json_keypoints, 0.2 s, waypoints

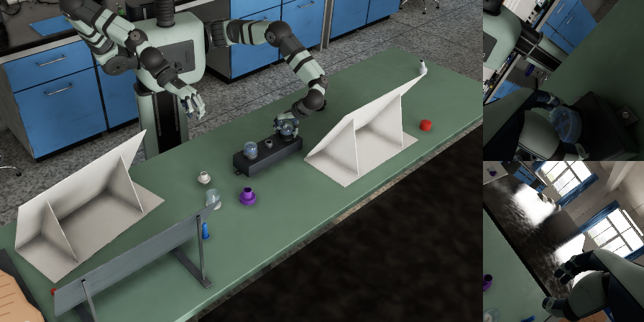R 555 -112 308, 31 12 -94, 88 35 33, 29, tips 12 18 104, 20 60 105, 5 60 105, -8 34 56. L 481 265 72, 1 -3 -100, 91 42 -1, 51, tips 13 -7 105, 20 -70 105, 5 -70 105, -8 -37 47. Base. Camera 1681 -562 1097, -69 37 -62, 47 88 0
{"right": {"points": [517.9, -127.2, 420.9, 533.4, -121.0, 299.5, 576.5, -103.9, 315.8], "thumb": [12.4, 18.2, 104.3], "index": [20.1, 59.8, 105.4], "middle": [5.2, 60.1, 105.5], "ring": [-8.4, 33.6, 55.6]}, "left": {"points": [480.3, 269.1, 192.4, 513.5, 280.0, 72.2, 449.2, 250.0, 72.7], "thumb": [13.0, -6.8, 104.6], "index": [19.8, -70.5, 105.2], "middle": [4.7, -70.2, 105.2], "ring": [-8.4, -36.6, 46.9]}, "base": [0.0, 0.0, 0.000]}

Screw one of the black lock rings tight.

{"right": {"points": [517.9, -127.3, 420.9, 533.4, -121.0, 299.6, 576.4, -103.9, 315.9], "thumb": [12.2, 18.0, 104.6], "middle": [5.2, 59.7, 105.5], "ring": [-8.4, 33.6, 56.3]}, "left": {"points": [480.5, 269.0, 192.8, 507.0, 280.2, 72.8, 456.1, 254.3, 72.7], "thumb": [13.0, -9.8, 104.6], "index": [19.8, -68.5, 105.2], "middle": [4.7, -69.2, 105.2], "ring": [-8.4, -36.2, 46.9]}}
